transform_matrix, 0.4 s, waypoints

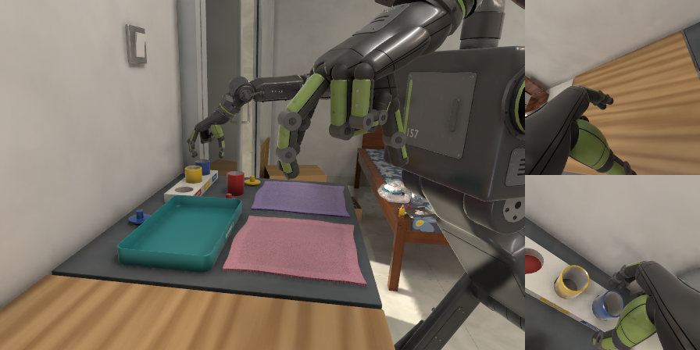R 442 -547 98, 0 1 -100, 91 -42 0, 70, tips 15 4 125, 24 90 126, 6 90 126, -10 41 62, -21 39 57. L 422 252 268, 0 0 -100, -100 0 0, 96, tips 15 12 123, 24 -105 124, 6 -106 125, -10 -40 66, -21 -39 60. Base. Camera 596 548 346, -28 -92 -28, -96 29 2
right matrix: 0.421 0.907 0.002 0.442 0.907 -0.421 0.012 -0.547 0.012 -0.003 -1.000 0.098; gripper: 0.070; thumb: 0.015 0.004 0.125; index: 0.024 0.090 0.126; middle: 0.006 0.090 0.126; ring: -0.010 0.041 0.062; little: -0.021 0.039 0.057
left matrix: 0.001 -1.000 -0.003 0.422 -1.000 -0.001 0.000 0.252 0.000 0.003 -1.000 0.268; gripper: 0.096; thumb: 0.015 0.012 0.123; index: 0.024 -0.105 0.124; middle: 0.006 -0.106 0.125; ring: -0.010 -0.040 0.066; little: -0.021 -0.039 0.060
base: 0.000 0.000 0.000

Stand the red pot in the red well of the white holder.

right matrix: 0.422 0.907 -0.002 0.382 0.907 -0.422 0.002 -0.434 0.001 -0.003 -1.000 0.096; index: 0.024 0.090 0.125; ring: -0.010 0.040 0.066; little: -0.021 0.039 0.060
left matrix: 0.001 -1.000 -0.002 0.421 -1.000 -0.001 0.000 0.253 0.000 0.002 -1.000 0.269; index: 0.024 -0.106 0.124; middle: 0.005 -0.106 0.125; ring: -0.010 -0.041 0.066
